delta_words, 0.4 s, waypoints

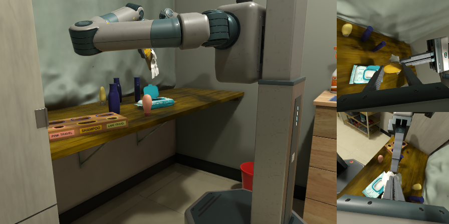R -94 -38 1416, -34 76 -55, -93 -20 30, 3. L -116 -31 1363, 13 62 78, 42 -74 52, 63. Base. Camera 1025, 0 22 98, 100 1 0

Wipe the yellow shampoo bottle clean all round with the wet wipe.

R right 10 down 42 away 57 cw 2 tipleft 2 open 3 L up 1 away 2 tipnear 4 ccw 19 tipright 24 close 11 B500500500
